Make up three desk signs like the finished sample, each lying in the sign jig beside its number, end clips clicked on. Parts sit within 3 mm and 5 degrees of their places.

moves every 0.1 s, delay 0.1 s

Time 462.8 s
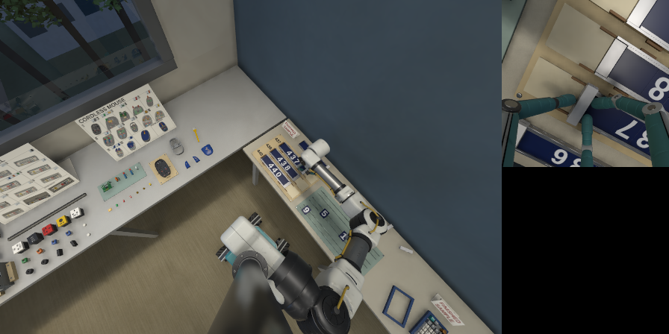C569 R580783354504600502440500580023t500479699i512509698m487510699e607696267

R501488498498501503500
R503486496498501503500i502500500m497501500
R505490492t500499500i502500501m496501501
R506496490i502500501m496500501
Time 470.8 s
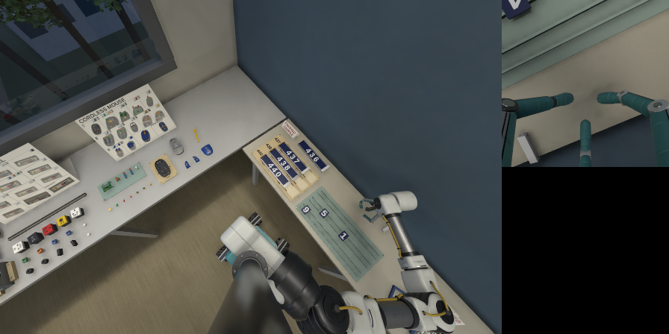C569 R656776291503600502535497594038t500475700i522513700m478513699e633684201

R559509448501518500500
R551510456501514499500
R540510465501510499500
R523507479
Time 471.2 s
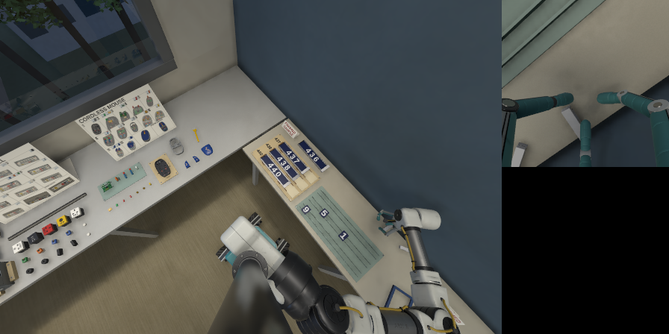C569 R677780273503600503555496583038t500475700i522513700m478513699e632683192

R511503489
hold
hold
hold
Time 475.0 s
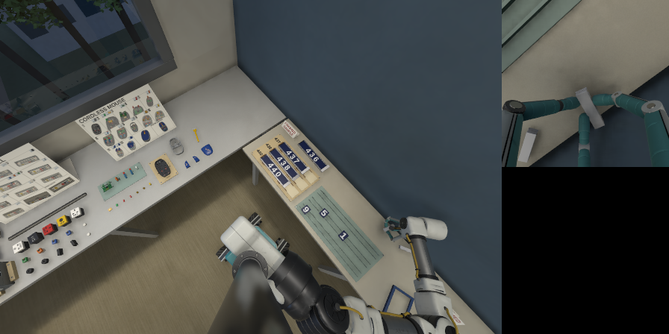C569 R682781270508599506553490584018t500486698i516508699m487505698e631682189

R491495504m509500498
R478491512500499500500i487491495m506503499
R461488522500498500500t500503500i489491496m504504500
R446487531t500501500i492492497m502505500
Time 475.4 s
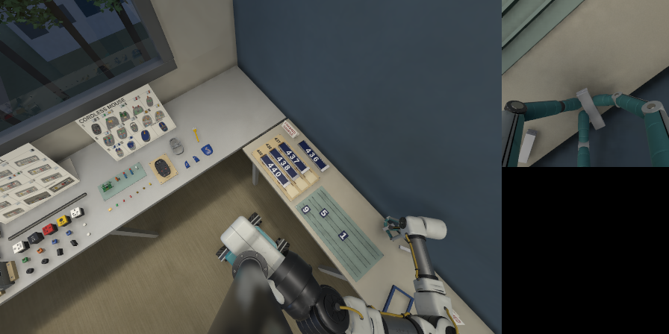C569 R680780271508599506553490584014t500488697i516508699m490503697e631681189

R436488538500497500500t500499501i494494498m501506501
R431490540499497500500t500498500i494495498m499505501e501507516
R429491541499496500500t500498500i493499498m498502501
R428492541499496500500t500499500i494500498m498501500
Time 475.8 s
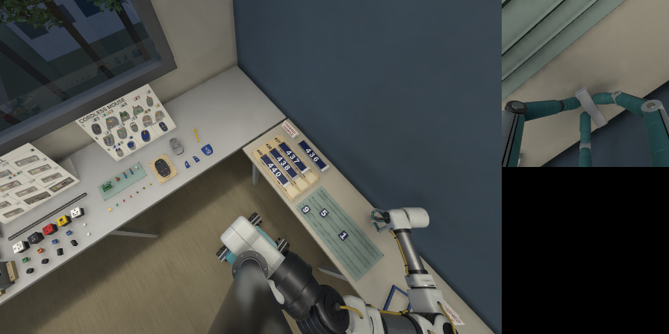C569 R662776282508599506551490586018t500486698i518507700m489507698e631683191

R428494541500495500500
R428495541500495500500t500503500i493495498m505499499
R428496541500495500500t500506498i490492496m510497497e497516537
R428497541500495500500t500507498i488492496m510497497e496516542
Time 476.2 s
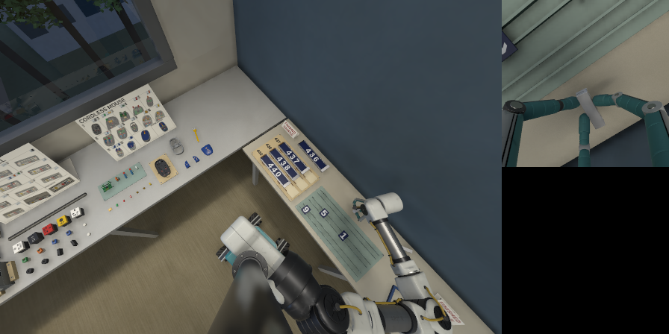C569 R639775295508599506546491588019t500486699i516509699m487506698e631688200

R429498541500495500500t500504499i490494497m505500499
R429499541500495500500t500501500i492495498m501503501
R429500541500495500500t500499500i494495498m499504501
R428501541500495500500i495496498m499504500
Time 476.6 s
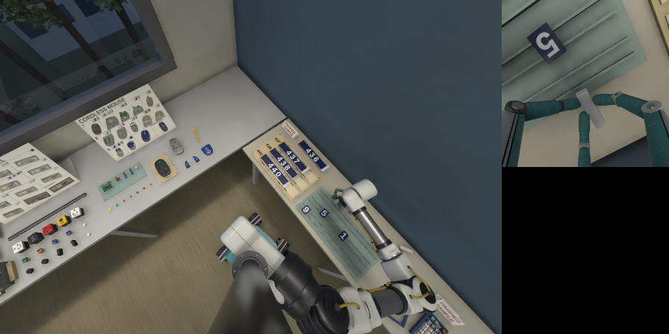C569 R617774308508599506541491591016t500487698i516508700m489505698e630693214

R428503541500496500500t500499500i496496498m499504500e480518556
R428504541499496500500i496497499
R429505541500496500500t500502499i494496498m504501499
R429507541500496500500t500506499i489494497m508497498
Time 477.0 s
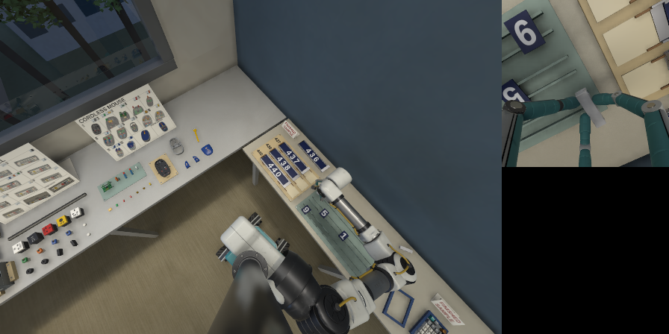C569 R594775321508600506537491593019t500485698i517507700m487507698e624700232

R435508537t500506498i486494495m508495497
R446509530500498500500
R462508521t500502499i490495496m503500499e479507528
R479505511t500500501i493494498m501504501
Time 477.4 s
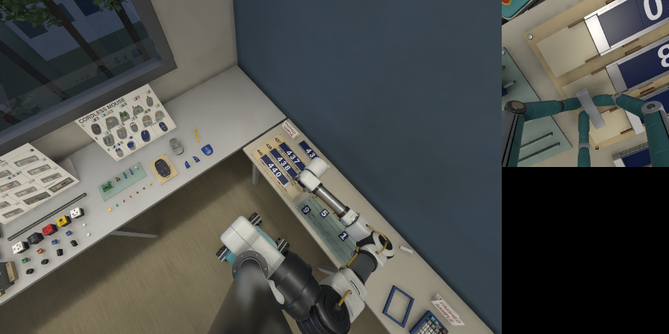C569 R572778334508600506533492594015t500488697i515509699m489503697e612706251

Rt500499501i495494498m501506501
R497500501m501505501
Ri495496499m500504501
R498499500t500499500i495499499m498502501
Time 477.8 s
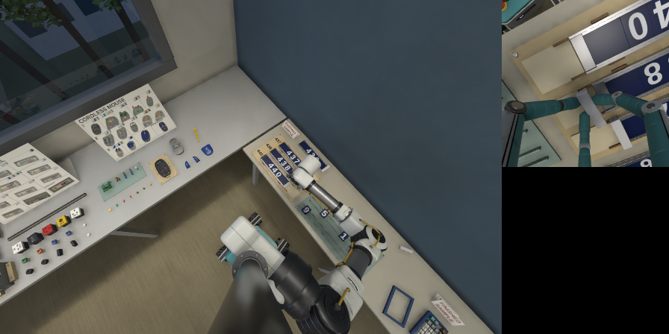C569 R569779336508600506533492594017t500486699i517508700m488506698e611706253

R498499501
R496500506499505502500t500499500i496499498
R493501511497509504500t500499500i497498499m499502500
R492502513497508504500i498498499
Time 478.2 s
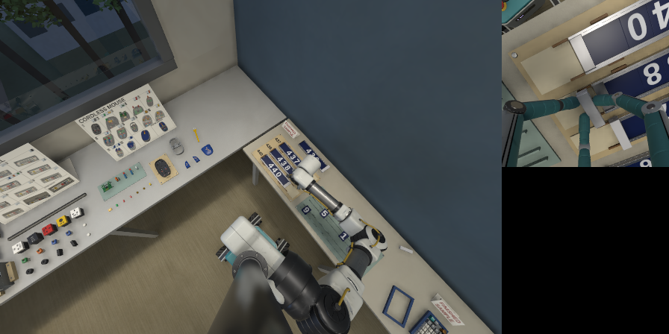C569 R569779336507600506534492594019t500485699i516509700m486506699e610706253

R493502512497505503500t500501500i497497499m502501499
R495502508t500505499i493495498m507498498
R497503504t500507498i490493497m509497497
R497502501t500505498i490494497m507498498
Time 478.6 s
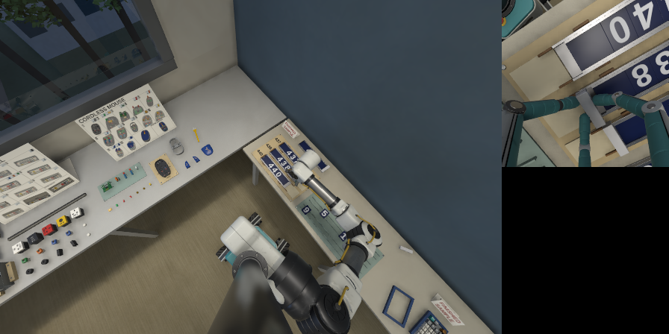C569 R567780339503600502541497591019t500485699i516508700m487506698e607707257

R496502499t500502499i491495497m503500499
R496500498t500501500i493496498m501502501
R496500498t500499500i494497498m500503501
R496501498502500498500i495497498
